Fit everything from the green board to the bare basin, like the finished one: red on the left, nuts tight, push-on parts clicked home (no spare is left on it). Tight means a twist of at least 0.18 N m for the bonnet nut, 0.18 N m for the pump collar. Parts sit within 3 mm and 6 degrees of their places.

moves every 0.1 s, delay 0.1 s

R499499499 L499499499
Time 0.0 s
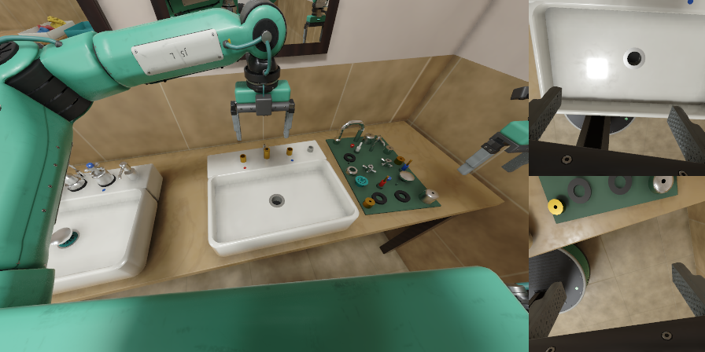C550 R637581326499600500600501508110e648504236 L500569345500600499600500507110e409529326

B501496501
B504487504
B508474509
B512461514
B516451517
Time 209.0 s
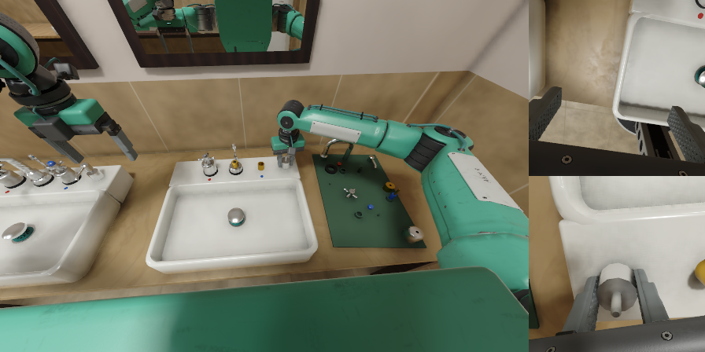C550 R519626373501600500400501501035e604571332 L410569325500600499600500507110e344544266

R500500499501556500500
R500500499501557500500
R500500499500556501500
R500500499500556501500
R500500499501556500500e498504500
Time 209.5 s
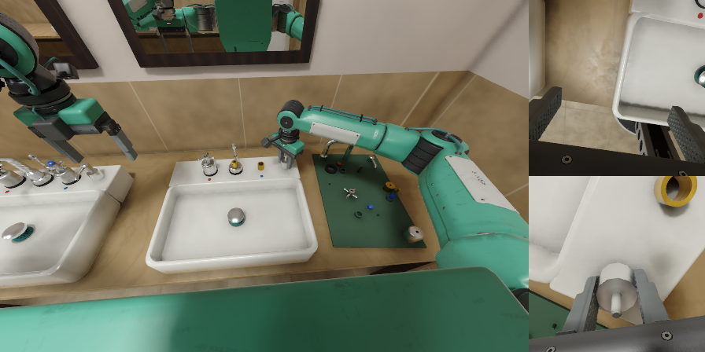C550 R519626373500600500447500585035e603574332 L410569325500600499600500507110e344544266

R500500499501557500500
R500500499501557500500
R500500499500556500500
R500500500500556500500
R500500500501556500500
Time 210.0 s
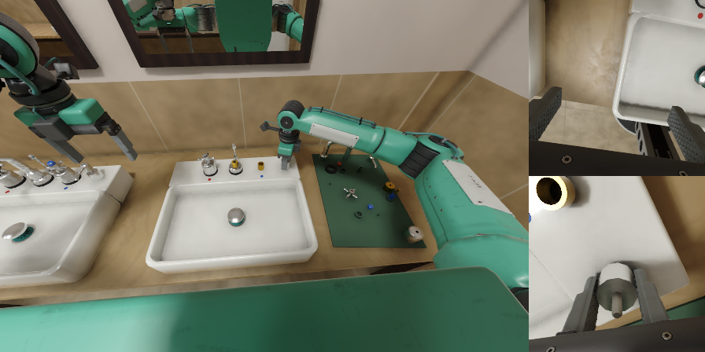C550 R519626373500600500545500589035e603577331 L410569325500600499600500507110e344544266

R500500500501557500500e498507499
R500500500501556500500
R500500500501556500500
R500500500501557500500
R500500500501557500500e496508499
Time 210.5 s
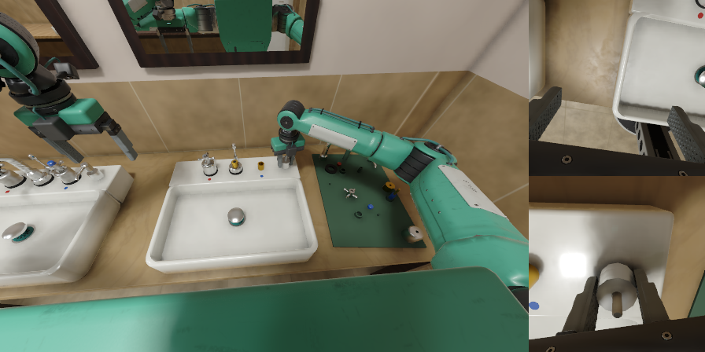C550 R519626373500600500600500509035e602582330 L410569325500600499600500507110e344544266

R501500500500556500500
R501500500500556500500
R501500500500556500500
R501500500501556499500e495509499
R501500500501557499500
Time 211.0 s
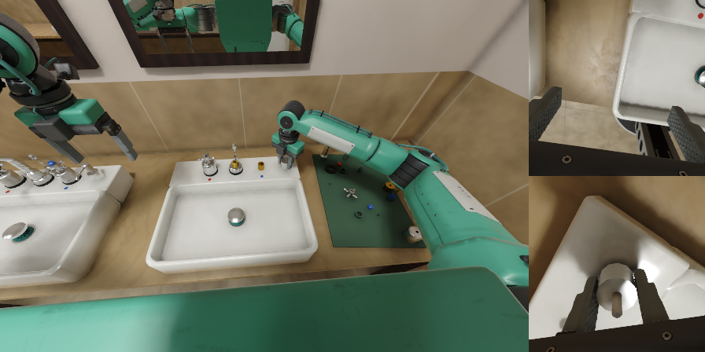C550 R519626373500600500560500420035e600587329 L410569325500600499600500507110e344544266

R501500499500557500500
R501500499500555500500
R501500499501538500500e497507498
R501500499501516500500
hold
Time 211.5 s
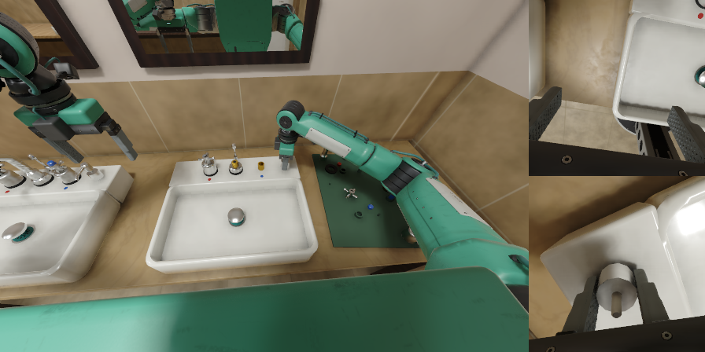C550 R519626373500600500480500402035e599591328 L410569325500600499600500507110e344544266

hold
R501500499500500500510
R501500499500500500508
hold
hold
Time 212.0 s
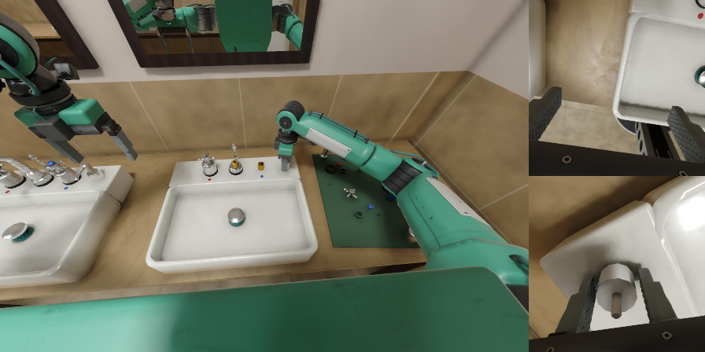C550 R519626373500600500479500402043e599591328 L410569325500600499600500507110e344544266

R501499499500498500500
R501499499500481500500
R501499499500460501500
R501498499500447501500
R501499499500444500500e503487504
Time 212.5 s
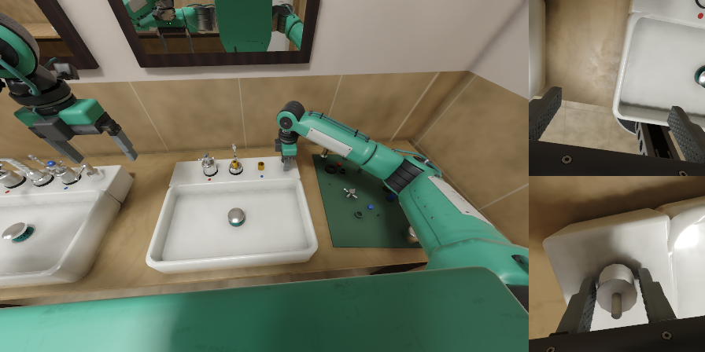C550 R519626373500600500526500403043e600589328 L410569325500600499600500507110e344544266

R501499499500443500500
R501499500500443500500
R501499499499443500500
R501499500499443500500e501488504
R501499499499443500500
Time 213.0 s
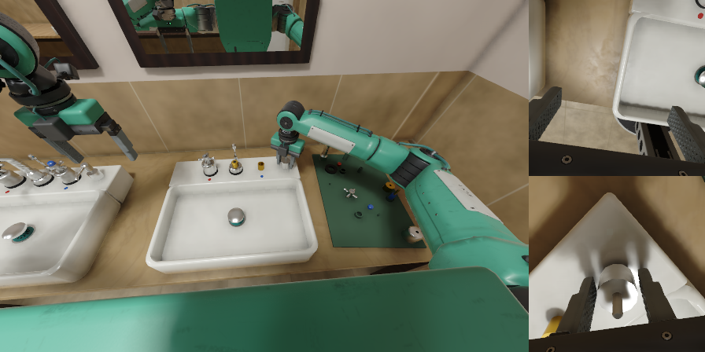C550 R519626373500600500596500472043e601583330 L410569325500600499600500507110e344544266

R501499499500443500500
R500499499500443501500
R500499499500444501500e502490502
R501499499500443500500
R501499499500442500500
